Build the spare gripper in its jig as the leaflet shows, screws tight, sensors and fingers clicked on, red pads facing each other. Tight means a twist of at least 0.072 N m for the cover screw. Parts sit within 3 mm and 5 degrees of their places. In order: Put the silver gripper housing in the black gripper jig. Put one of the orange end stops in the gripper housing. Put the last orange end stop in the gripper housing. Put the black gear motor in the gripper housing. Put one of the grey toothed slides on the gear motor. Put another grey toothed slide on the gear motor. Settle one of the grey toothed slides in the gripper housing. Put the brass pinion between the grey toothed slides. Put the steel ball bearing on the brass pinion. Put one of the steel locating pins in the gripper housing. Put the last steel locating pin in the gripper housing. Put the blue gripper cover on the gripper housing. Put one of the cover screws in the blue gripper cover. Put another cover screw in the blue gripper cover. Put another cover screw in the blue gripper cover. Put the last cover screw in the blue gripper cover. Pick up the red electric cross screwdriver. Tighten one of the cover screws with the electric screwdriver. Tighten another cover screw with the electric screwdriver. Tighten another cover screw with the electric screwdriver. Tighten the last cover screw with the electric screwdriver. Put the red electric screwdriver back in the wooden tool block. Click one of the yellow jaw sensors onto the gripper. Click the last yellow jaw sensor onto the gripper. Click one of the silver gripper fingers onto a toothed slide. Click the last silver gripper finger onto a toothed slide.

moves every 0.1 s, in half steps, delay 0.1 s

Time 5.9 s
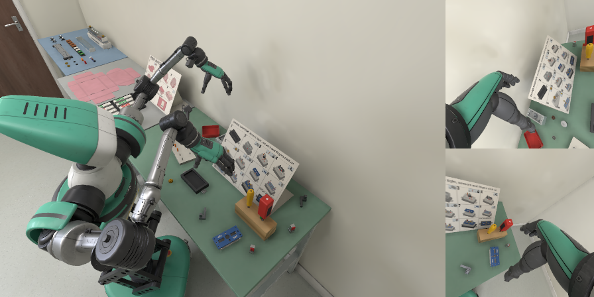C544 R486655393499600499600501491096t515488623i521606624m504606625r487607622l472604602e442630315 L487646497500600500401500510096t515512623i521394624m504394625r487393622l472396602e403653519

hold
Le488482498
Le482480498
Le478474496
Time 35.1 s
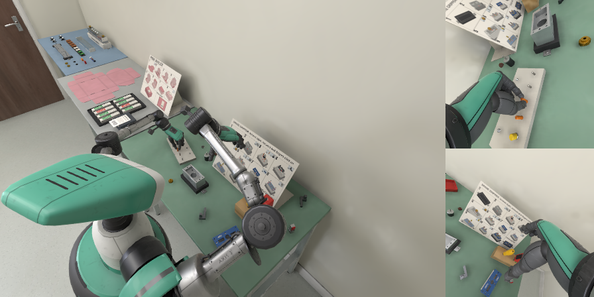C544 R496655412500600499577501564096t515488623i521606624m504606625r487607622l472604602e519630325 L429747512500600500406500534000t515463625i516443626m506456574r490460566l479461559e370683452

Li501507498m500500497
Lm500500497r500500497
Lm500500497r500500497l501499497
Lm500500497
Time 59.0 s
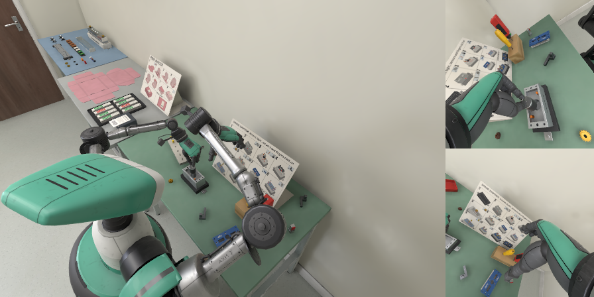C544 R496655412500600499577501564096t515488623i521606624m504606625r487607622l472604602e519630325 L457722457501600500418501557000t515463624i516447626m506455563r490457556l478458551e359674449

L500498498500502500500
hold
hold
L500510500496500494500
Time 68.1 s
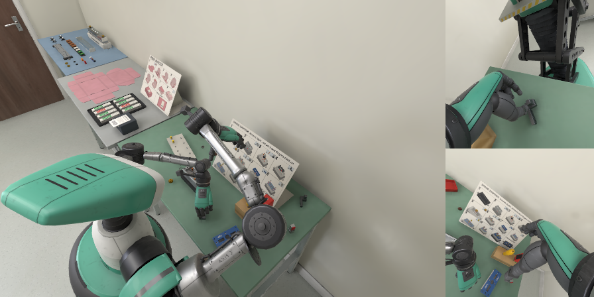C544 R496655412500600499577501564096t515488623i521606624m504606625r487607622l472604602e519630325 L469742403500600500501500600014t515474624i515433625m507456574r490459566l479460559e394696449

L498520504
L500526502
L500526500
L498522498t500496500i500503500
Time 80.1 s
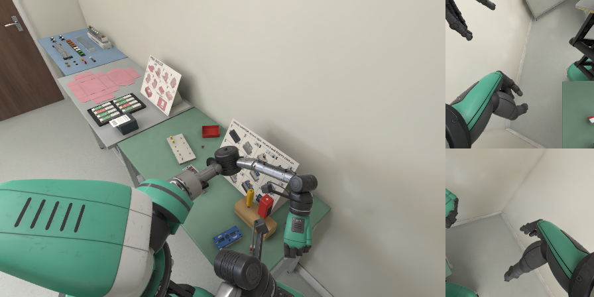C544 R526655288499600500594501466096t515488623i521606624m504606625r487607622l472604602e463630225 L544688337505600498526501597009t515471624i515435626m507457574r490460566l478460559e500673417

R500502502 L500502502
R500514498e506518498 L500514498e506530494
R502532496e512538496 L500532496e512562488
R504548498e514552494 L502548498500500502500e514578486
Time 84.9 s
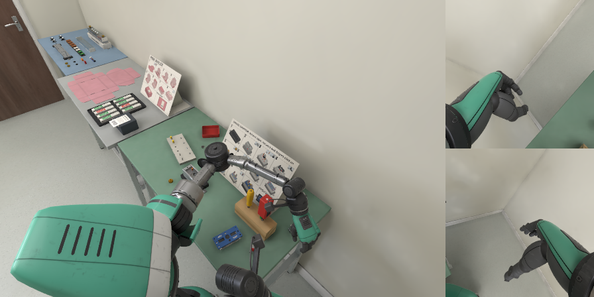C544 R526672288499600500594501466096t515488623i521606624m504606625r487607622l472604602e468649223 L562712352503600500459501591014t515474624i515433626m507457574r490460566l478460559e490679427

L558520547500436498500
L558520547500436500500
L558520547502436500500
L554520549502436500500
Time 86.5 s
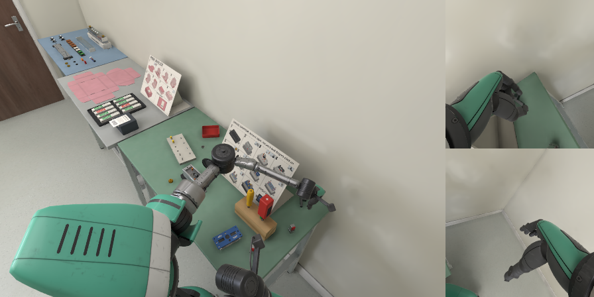C544 R526672288499600500594501466096t515488623i521606624m504606625r487607622l472604602e469650223 L592731407499600501433500426014t515474624i515433626m507457574r490460566l478460559e496677423

L509520572500436498500
L509518566500440498500
L509516562500446500500e536490468
L507516552502456500500
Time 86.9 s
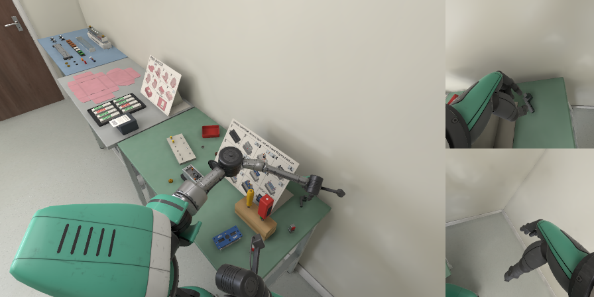C544 R526672289499600500594500466096t515488623i521606624m504606625r487607622l472604602e469650223 L594735421500600499472499404014t515474624i515433626m507457574r490460566l478460559e504676417

L506520540502466500500
L502526524500478500500
L500528512
L500518504
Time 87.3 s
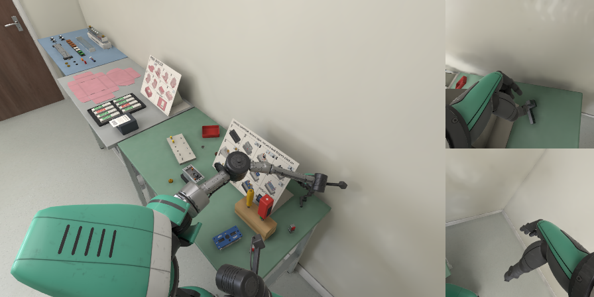C544 R526672288499600500594501466096t515488623i521606624m504606625r487607622l472604602e469650223 L595741427500600500489500401014t515474624i515433626m507457574r490460566l478460559e508677412

hold
hold
hold
hold
L496506498500510500500
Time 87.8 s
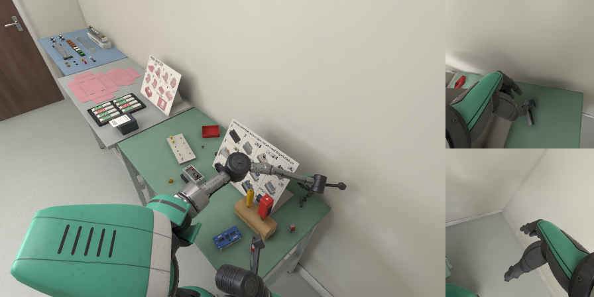C544 R526672288499600500594501466096t515488623i521606624m504606625r487607622l472604602e469650223 L595742428500600500488500401014t515474624i515433626m507457574r490460566l478460559e508678412

L494516496500518498500
L496524498500514498500
L498526502
L500526500
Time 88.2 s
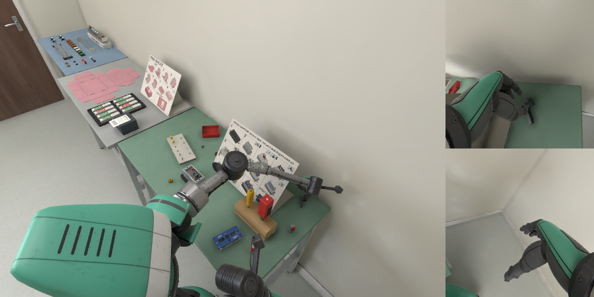C544 R526672289499600500594501466096t515488623i521606624m504606625r487607622l472604602e469650223 L594746427500600500480500402014t515474624i515433626m507457574r490460566l478460559e506679415

L500522498t500497500i500504500
Lt500494500i500506500
L500502500i500506500
Lt500495500i501506500
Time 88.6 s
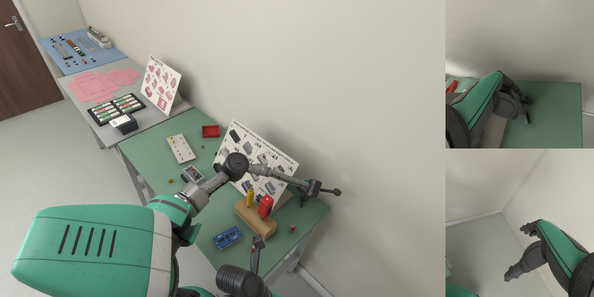C544 R527673288499600500594501466096t515488623i521606624m504606625r487607622l472604602e469650223 L594749427500600500480500402008t515470624i515437626m507457574r490460566l478460559e506680414

Lt500496500i501506500
Lt500496500i501506500
Lt500495500i501507500
Lt501496499i501506498
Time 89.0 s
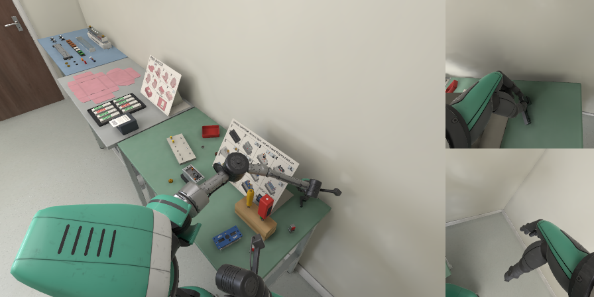C544 R526672288499600500594501466096t515488623i521606624m504606625r487607622l472604602e469650223 L594749427500600500480500402002t515466625i516442627m506457574r490460566l478460559e506680414

L498500500t501488496i502514494m500500498r500499498l501500499
Lt502480492i503520490m500500497r500500497l501500497
L500496500t502478491i504521490m500500497r500500497
L500478498i504522491m500500497r500500497
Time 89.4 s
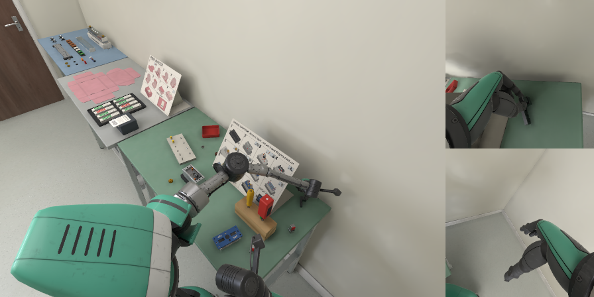C544 R526673288499600500594501466096t515488623i521606624m504606625r487607622l472604602e469650223 L594749427500600500480500402000t515465624i516444625m507457572r490460564l479460557e506680414

L500458492m500500497r500500497l500500498
L498442470500502500500m500500497r500500497l500500498
L495430448t503479492m500500497r500500497l500499498
L495422428500504500500
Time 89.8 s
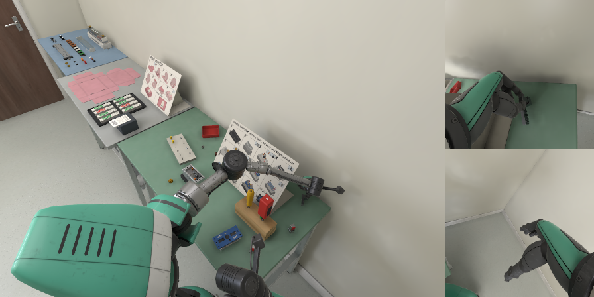C544 R526672289499600500594501466096t515488623i521606624m504606625r487607622l472604602e469650223 L594738421501600500479500402000t514464624i517444626m507456568r490460560l479460554e505677415

L495420416i503522490m500500497r500499497l500499498
L495420410500504500500e512470480
L491424406500506500500t504479492m500500497l500499498e512464478
L483438398
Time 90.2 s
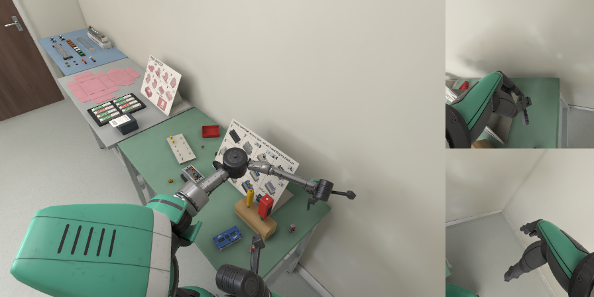C544 R527672289499600500594501466096t515488623i521606624m504606625r487607622l472604602e469650223 L593723405501600500476501403000t514464624i517444626m507456565r490459557l478459552e506673414

L475458392498504502500m500499498r500499499l500499499
L469476386498504502500
L459490388500504502500
L445498393500506500500t504479492r499499499e512486480
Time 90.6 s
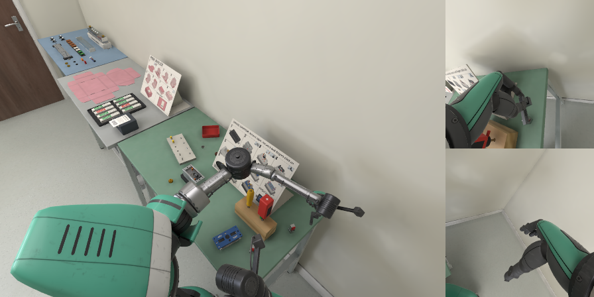C544 R526672288499600500594501466096t515488623i521606624m504606625r487607622l472604602e469650223 L587715382501600500473500404000t515465624i517444626m507455563r490458556l478458551e509668409

L433500401498506500500e506484486
L415500417
L405502433498504502500
L407500447498504502500e490484506
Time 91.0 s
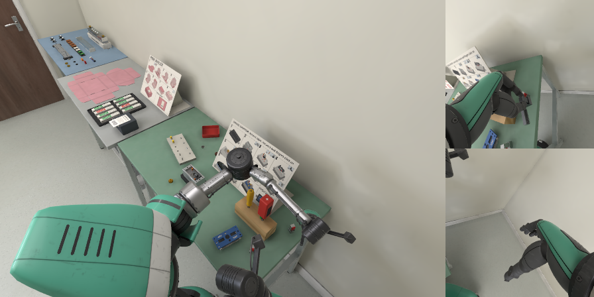C544 R526673288499600500594501466096t515488623i521606624m504606625r487607622l472604602e469650223 L568715361502600500469501405000t515465624i517444626m507455563r490458556l478458551e510666407

L416500457498504502500e490476502
L428500465e492474498
L440500471e496482496
L454500476498502504500e498488496
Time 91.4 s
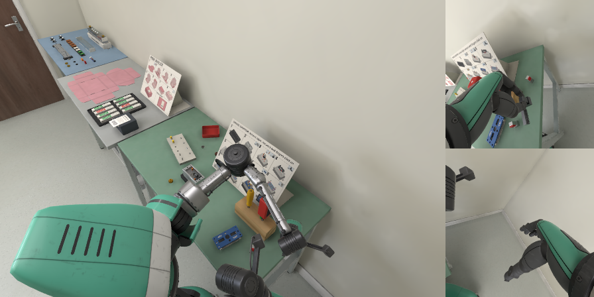C544 R526672288499600500594501466096t515488623i521606624m504606625r487607622l472604602e469650223 L554715354502600500467501406000t515465624i517444626m507455563r490458556l478458551e509662407

L468502484
L484500492
hold
hold
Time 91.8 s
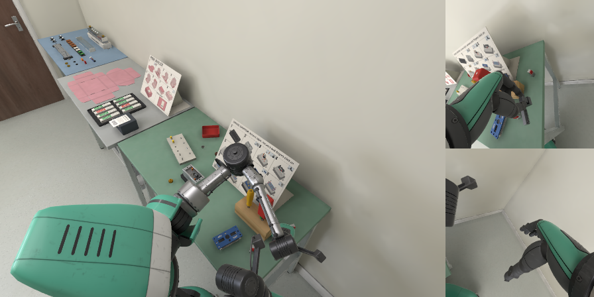C544 R526672288499600500594501466096t515488623i521606624m504606625r487607622l472604602e469650223 L548715352501600499466500406000t515465624i517444626m507455563r490458556l478458551e508661406

hold
R498494500 L498494498t505479492r500499500
R496484500e496486502 L498482500e500496500
R496470502e492470504 L498468500500500498500e498482502
R496456502e488456504 L498456502e494464500
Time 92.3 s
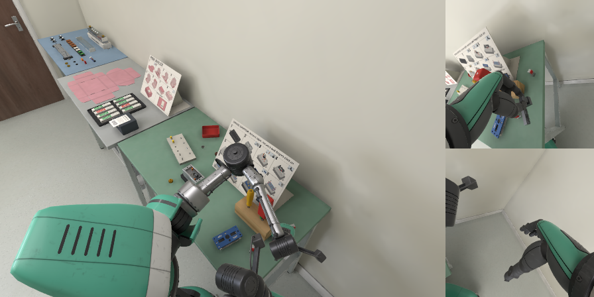C544 R526671288499600500594501466096t515488623i521606624m504606625r487607622l472604602e468649223 L548714351500600499466499406000t516465624i517444626m507455563r490457556l478458551e508660406

R496448502e488452506 L496448500e494456498
R498446500500500498500e488450506 L498446500e494456498
R500450500e488450506 L500450500e494456498
R502456498e490454504 L500456500e494458498
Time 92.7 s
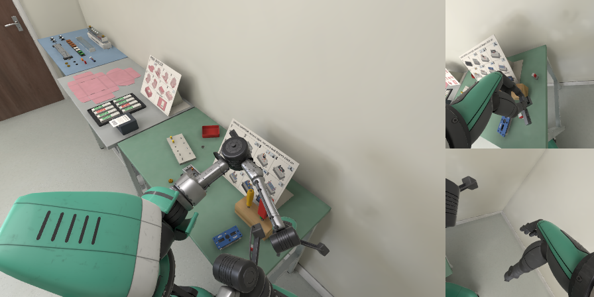C544 R526660289500600500594500466096t515488623i521606624m504606625r487607622l472604602e466639225 L548703352501600499466499406000t516465624i517444626m507455563r490457556l478458551e507652406

R502458498e490456504 L500456500e496458498
R500458500e490456504 L500458500e496460498
R498460500e492458504 L500460500e496462498
R500464500e494460504 L500462500e496462498
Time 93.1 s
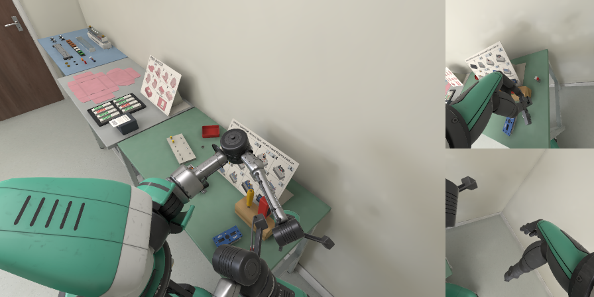C544 R526650289500600500594500466096t515488623i521606624m504606625r487607622l472604602e463629226 L548694352501600499466500406000t516465624i517444626m507455563r490457556l478458551e506643406

R502462498e494460504 L500462500e496460498
R502462498500500502500e494460504 L500462500e498462498
R500462500e496460504 L500462500e498464498
R500468500e496460500 L500466500e498462498
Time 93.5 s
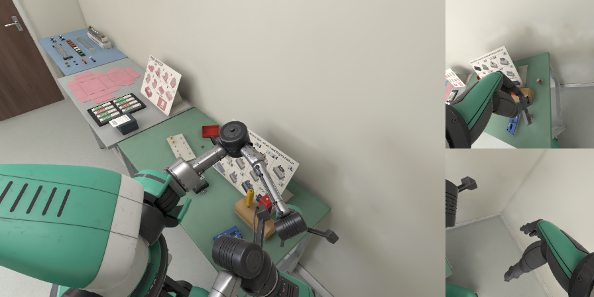C544 R526641288499600500594501466096t515488623i521606624m504606625r487607622l472604602e462618227 L548684352501600499466500406000t516465624i517444626m507455563r490457556l478458551e505633406

R500478500e496468498 L500476500e500466496
hold
hold
R502500498
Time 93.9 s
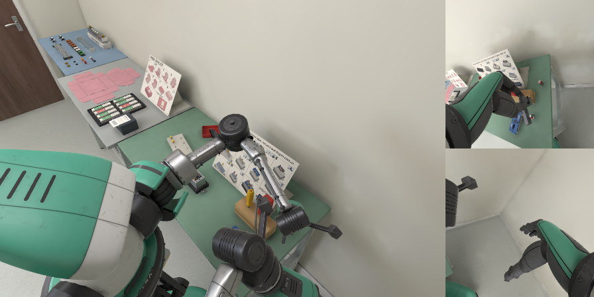C544 R526637289499600500594501466096t515488623i521606624m504606625r487607622l472604602e461613226 L548680352501600499466499406000t516465624i517444626m507455563r490457556l478458551e505628405

L502494500500500500500
L500496500
hold
B500500504
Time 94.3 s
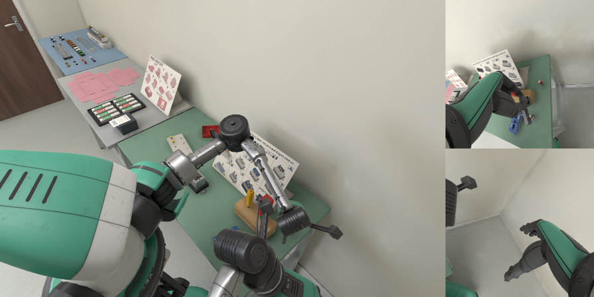C544 R527638288499600500594501466096t515488623i521606624m504606625r487607622l472604602e461614226 L548681352501600499466500406000t516465624i517444626m507455563r490457556l478458551e505628405

B500502512
B500503521
B500504530
B500505540
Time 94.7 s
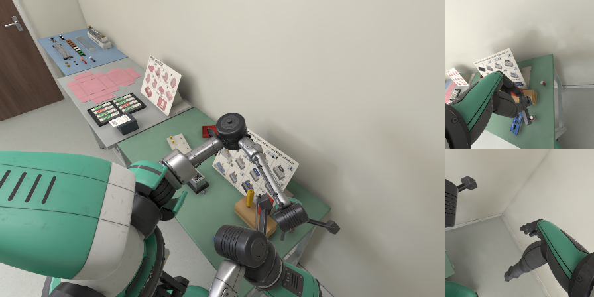C544 R528638294499600500595501470096t515488623i521606624m504606625r487607622l472604602e467614230 L547681358501600499471500404000t516465624i517444626m507455563r490457556l478458551e500628411

B500507548
B500508556
B500509563
B500510568
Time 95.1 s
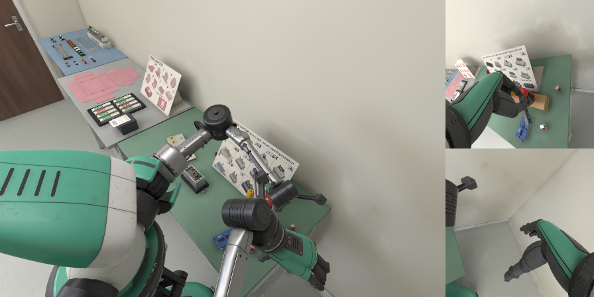C544 R531638313499600500599501485096t515488623i521606624m504606625r487607622l472604602e482614241 L540681379501600499486500401000t516465624i517444626m507455563r490457556l478458551e484628426

B500510573
B500510577
B500511580
B500512582
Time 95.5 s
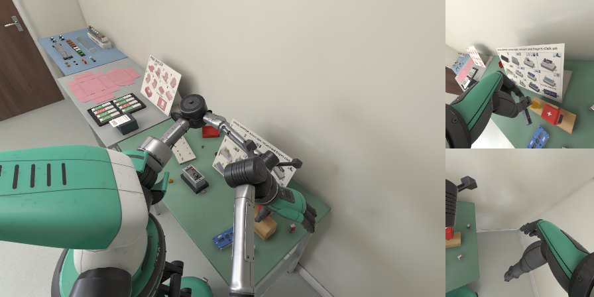C544 R531638342499600499600501507096t515488623i521606624m504606625r487607622l472604602e498614261 L525681408501600500508500400000t516465624i517444626m507455563r490457556l478458551e459628441

B499512582
B499511582
B500511580
B500511577
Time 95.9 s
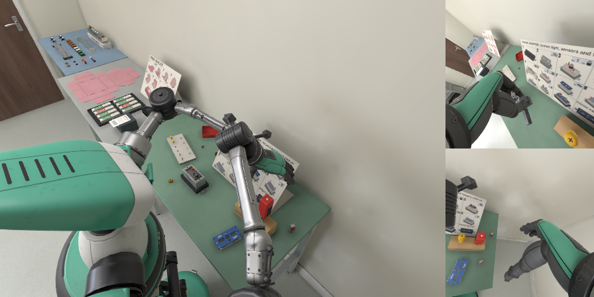C544 R524638369499600499596501528096t515488623i521606624m504606625r487607622l472604602e508614280 L504681432501600500529499404000t516465624i517444626m507455563r490457556l478458551e437628449

B500510573
B500509568
B500509561
B500508554
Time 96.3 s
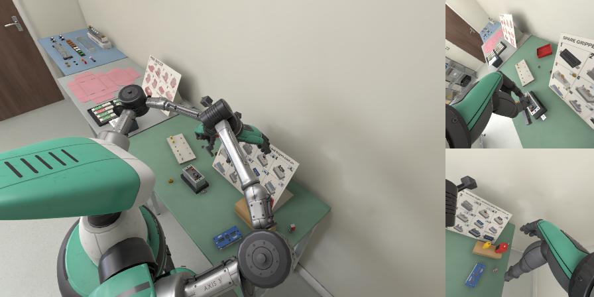C544 R509637396500600499586501551096t515488623i521606624m504606625r487607622l472604602e516614309 L474681453501600500551499414000t516465624i517444626m507455563r490457556l478458551e403628454

B500506547
B500505539
B500504530
B500503521
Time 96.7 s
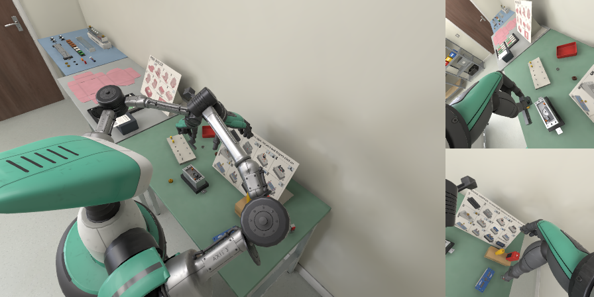C544 R499637409500600499579501562096t515488623i521606624m504606625r487607622l472604602e517614322 L456681461501600500562499422000t516465624i517444626m507455563r490457556l478458551e387628453

Lt502479492 B500502511
hold
hold
hold
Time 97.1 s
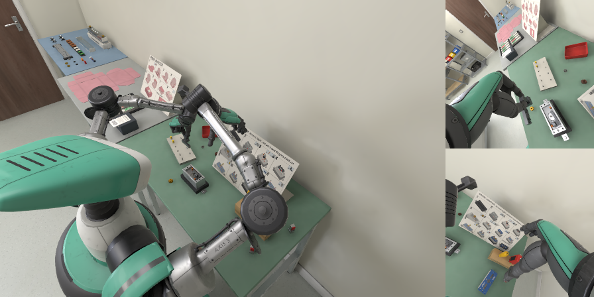C544 R496637412500600499577501564096t515488623i521606624m504606625r487607622l472604602e517614325 L452681463501600500564499424000t516465624i517444626m507455563r490457556l478458551e384628452

R498520498500496500500 L500518498e500498500
R494544500500492500500 L498540500e500498500
R490570500500490500500 L498564500e506508502
R488588500500486500500 L498584500e508522506
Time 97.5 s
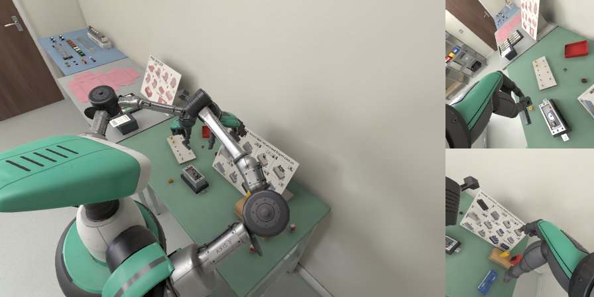C544 R496642412500600499575501566096t515488623i521606624m504606625r487607622l472604602e519616324 L453685463501600500564500424000t516465624i517444626m507455563r490457556l478458551e385628452

R488606500500482500500 L498600498e512532508
R486614500502482500500 L498606498e520530506
R484620500500482500500 L498600500e520538506
R484618500500480500500 L498588500
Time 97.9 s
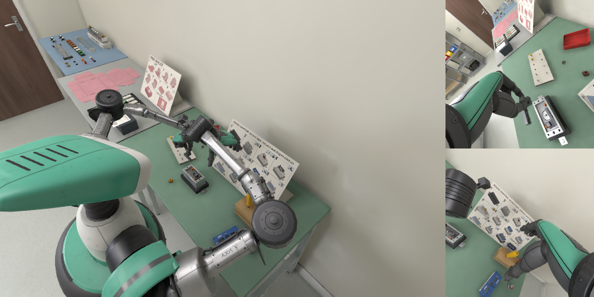C544 R493664412500600499566500575096t515488623i521606624m504606625r487607622l472604602e524626322 L452706462501600500565500424000t516465624i517444626m507455563r490457556l478458551e388634454

R484618500500480500500 L498572500
R484620500502480500500 L498560498500502500500
R484618500502480502500 L498544498
R486614498500482502500 L500532498
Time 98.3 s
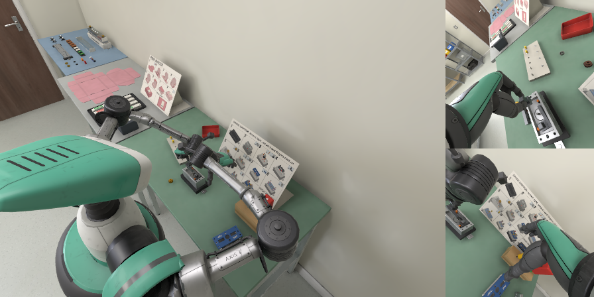C544 R489690412501600499555500584096t515488623i521606624m504606625r487607622l472604602e526638322 L452723462501600500564500423000t516465624i517444626m507455563r490457556l478458551e391641454

R486606498500484500500 L500516500
R486596500502484500500
R490580500502486500500
R492564500502490500500
